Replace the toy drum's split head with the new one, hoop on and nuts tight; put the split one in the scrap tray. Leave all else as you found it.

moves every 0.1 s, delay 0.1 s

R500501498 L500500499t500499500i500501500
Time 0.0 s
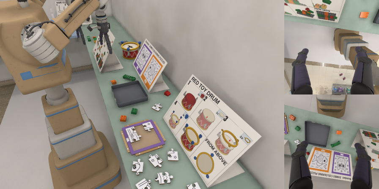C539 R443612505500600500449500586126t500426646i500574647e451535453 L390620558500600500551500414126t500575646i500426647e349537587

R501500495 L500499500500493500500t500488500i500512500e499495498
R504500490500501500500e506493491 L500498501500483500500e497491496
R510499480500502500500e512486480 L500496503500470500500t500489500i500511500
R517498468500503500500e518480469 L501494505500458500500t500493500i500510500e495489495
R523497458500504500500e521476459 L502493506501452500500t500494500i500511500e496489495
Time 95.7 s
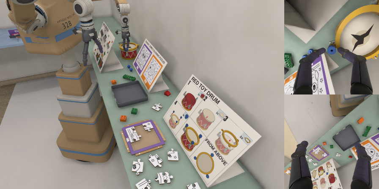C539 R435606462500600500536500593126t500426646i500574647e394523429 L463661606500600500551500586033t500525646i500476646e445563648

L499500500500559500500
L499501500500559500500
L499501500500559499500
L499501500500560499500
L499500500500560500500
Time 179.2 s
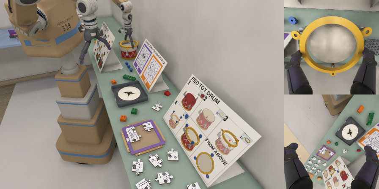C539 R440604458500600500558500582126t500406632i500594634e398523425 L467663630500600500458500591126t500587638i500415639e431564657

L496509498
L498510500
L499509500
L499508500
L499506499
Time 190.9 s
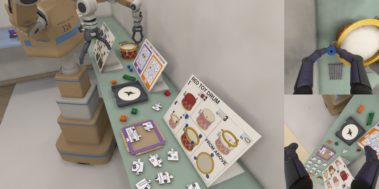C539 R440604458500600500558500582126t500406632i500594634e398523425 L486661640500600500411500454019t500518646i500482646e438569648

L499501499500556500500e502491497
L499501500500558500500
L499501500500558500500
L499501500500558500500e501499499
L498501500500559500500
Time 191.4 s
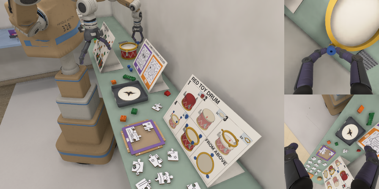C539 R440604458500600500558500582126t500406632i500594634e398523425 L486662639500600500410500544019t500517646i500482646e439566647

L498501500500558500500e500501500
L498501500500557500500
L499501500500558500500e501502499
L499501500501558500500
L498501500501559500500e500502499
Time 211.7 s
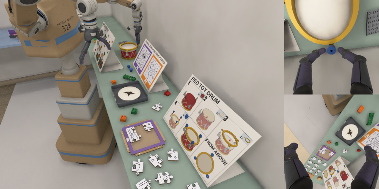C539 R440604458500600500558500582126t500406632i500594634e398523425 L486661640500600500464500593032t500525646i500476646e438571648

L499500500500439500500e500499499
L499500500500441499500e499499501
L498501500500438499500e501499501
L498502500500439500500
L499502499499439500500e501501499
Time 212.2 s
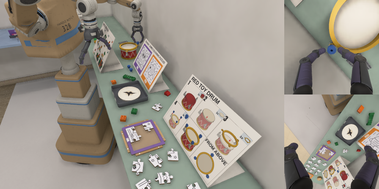C539 R440604458500600500558500582126t500406632i500594634e398523425 L486661640500600500400500499032t500525646i500476646e438572648

L499501500499443500500
L499501500500464500500
L499501500500487500500
hold
hold
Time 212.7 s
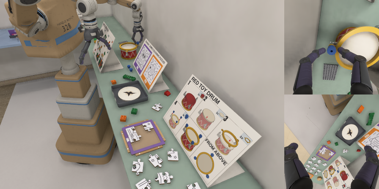C539 R440604458500600500558500582126t500406632i500594634e398523425 L486662640500600500421500438032t500525646i500476646e438573648

Lt500496500i500505500
hold
L498501500t500496500
L498501500500501500500t500496500i500505500
Lt500496500i500501500
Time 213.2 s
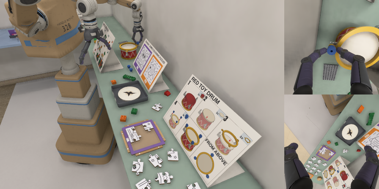C539 R440604458500600500558500582126t500406632i500594634e398523425 L486662640500600499421499439024t500520646i500480647e438573648

L499500500501505500500t500499500
L499500500500525499500t500496498i500508497
L499501500500547499500t500491496i500516494
L499501500500558500500t500488495i500519492e502489497
L499500499500560500500i500518493
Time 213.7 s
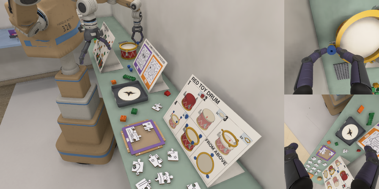C539 R440604458500600500558500582126t500406632i500594634e398523425 L486662640500600500402500480020t500518645i500482646e437572649

L499500500500560500500i500518493
L499500500500560500500
L499500500500560500500
L499500499500560500500t500488496
L499500499500561500500e502497498
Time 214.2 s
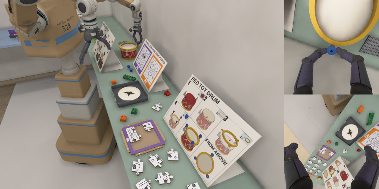C539 R440604458500600500558500582126t500406632i500594634e398523425 L486662640500600500446500584019t500518645i500482646e439567647

L499500500500561500500
L498500501500560499500e500499500
Re501497500 L498500500500561499500e500501500
L499501500500560500500
L499501500501562500500e502500499
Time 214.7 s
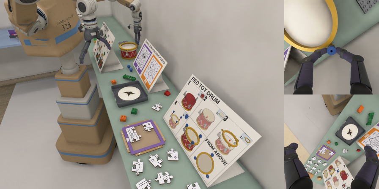C539 R440605458500600500558500582126t500406632i500594634e399523425 L486662640500600500541500591019t500518645i500482646e438566647

L499499500500560500500e501500499
L498500500500561500500e501503501
L499500500500560500500
L499500500500557499500e500498501
L499500499500536499500
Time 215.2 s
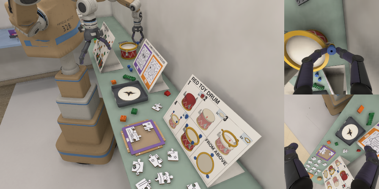C539 R440604458500600500558500582126t500406632i500594634e398523425 L486662640499600500600501506019t500518645i500482646e439566647

hold
hold
L499500500500500500500
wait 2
Lt500491497i500513496
Lt500497499i500505499
L499500500500499500500t500501500i500499500
L499500500500495500500t500503500i500497500
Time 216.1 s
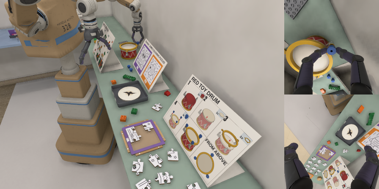C539 R440604458500600500558500582126t500406632i500594634e398523425 L486662640500600500599500484021t500519646i500482646e439566647

L499499500500477500500t500504500i500496500
L499498500500458500500
L499499500500447500500
L499500499500445500500t500502500i500498500
L499500499500445500500
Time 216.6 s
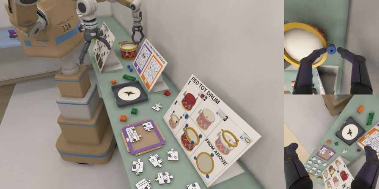C539 R440604458500600500558500582126t500406632i500594634e398523425 L486661640500600500590500544029t500523646i500478646e438568648

L498501500500444500500
L498501500500445500500i500499500
L499500500500445500500e501501499
L499500500500445500500
L499500499500446500500e502498498
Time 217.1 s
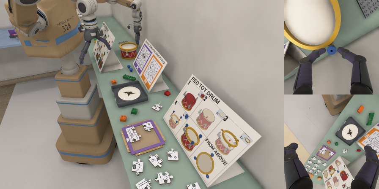C539 R440604458500600500558500582126t500406632i500594634e398523425 L486661640500600500510500599032t500524646i500476646e438572648

L498501500500445500500
L499500499500445500500e502499498
L499501500500443500500e502498498
L500500500500445500500
L499500500500444500500e500501500
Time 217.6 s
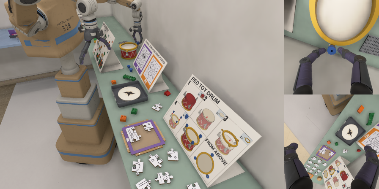C539 R440604458500600500558500582126t500406632i500594634e398523425 L486661640500600500422500563032t500524646i500476646e438571648

L498501500500444499500e500498502
L498501500500445499500
L499501500500445500500e499499498
L499503500500444500500
L500501499500449500500
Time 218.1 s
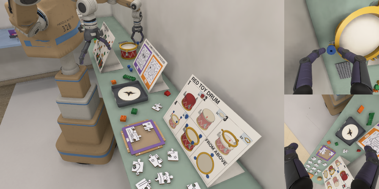C539 R440605458500600500558500582126t500406632i500594634e398523425 L486662640500600500405500467032t500524646i500476646e438572648

L498501500500467500500
hold
hold
L499500500500500500500
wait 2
L499501500t500496500i500505500
hold
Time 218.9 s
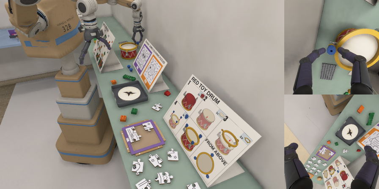C539 R440604458500600500558500582126t500406632i500594634e398524425 L486661640500600500425500433032t500524646i500476646e438573648

L499501500500501500500t500496500
Lt500496500i500505500
L499501500500501499500t500496500i500501500
L499501500500504499500t500498500i500504499
L499501500500523500500t500494498i500511496e501494498
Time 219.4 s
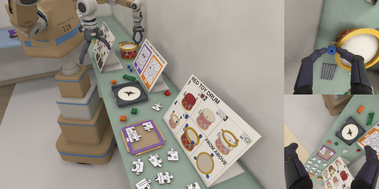C539 R440604458500600500558500582126t500406632i500594634e398524425 L486662640500600500424500435023t500520646i500480647e437573649

L499501500500543500500t500489496i500518493
L499500500500552500500t500488495i500519493
L499500500500555500500t500487495i500519493
L499500500500556500500
L499500499500557500500e503490497
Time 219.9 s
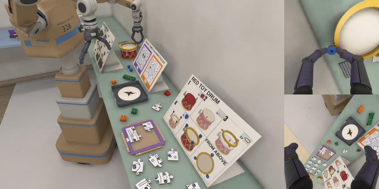C539 R440604458500600500558500582126t500406632i500594634e398523425 L486662640500600500400500510019t500519646i500483646e438570648

L499500499500555500500
L499500500500555500500
L499500500500555500500
L499500500500554500500e502497498
L499500500500556500500
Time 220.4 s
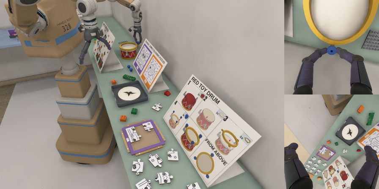C539 R440604458500600500558500582126t500406632i500594634e398523425 L486662640500600500454500589019t500519646i500483646e439566647

L499500500500556500500e501500499
L499500500500555500500
L499500500500555500500e501501499
L499500500500554499500
L499500500500555499500e499501501
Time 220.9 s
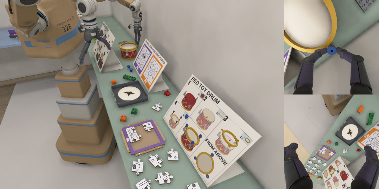C539 R440604458500600500558500582126t500406632i500594634e398524425 L486662640500600500551501586019t500518646i500483646e439566647

L498500500500555500500
L499501500501555500500e501502498
L499500500500556500500
L499500500500551500500e501500500
L499500500500534499500
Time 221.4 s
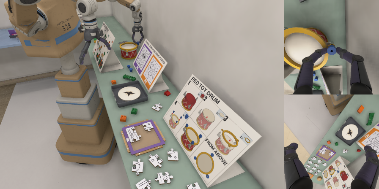C539 R440604458500600500558500582126t500406632i500594634e398523425 L486662640500600500599500514019t500519646i500483646e439566647

hold
L499500500500502500500
hold
hold
hold
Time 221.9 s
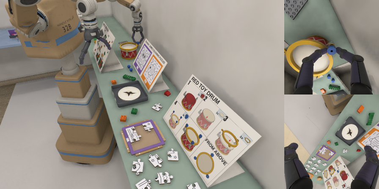C539 R440604458500600500558500582126t500406632i500594634e398524425 L486662640500600500599500484019t500519646i500483646e439566647

Lt500493498i500510497
L498500500500499500500t500499500i500501500
Lt500502500i500498500
L499500500500495500500t500504500i500496500e500505501
L499499499500477500500t500504500i500495500
L499498500500457500500t500503500
L499499500500445500500i500497500
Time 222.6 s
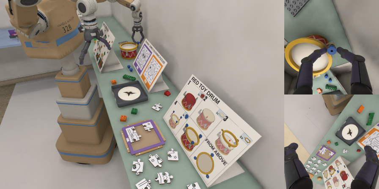C539 R440604458500600500558500582126t500406632i500594634e398524425 L486662640500600500600500498027t500523646i500479647e438568648

L499500499500443500500
L499501499500443500500e500503499
L499501500500443500500i500499500
L499500500500443500500
L498501500500444500500e500503501
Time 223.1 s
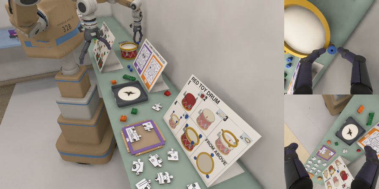C539 R440604458500600500558500582126t500406632i500594634e398524425 L486661640500600500555500584032t500524646i500476647e438571648

L499500500500444500500
L499500500500444500500e501498499
L499501500500443500500
L499500499500444500500e500500499
L498500500500443500500e502496499
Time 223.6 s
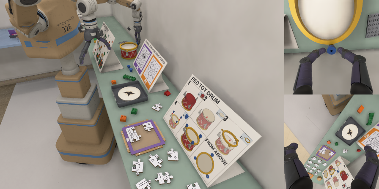C539 R440604458500600500558500582126t500406632i500594634e398524425 L486661640500600500458500591032t500524646i500476647e438572648

L499500500500444500500
L499501500500443500500e501499498
L498502500500444500500
L499501499500443500500e500501499
L499502500500447500500
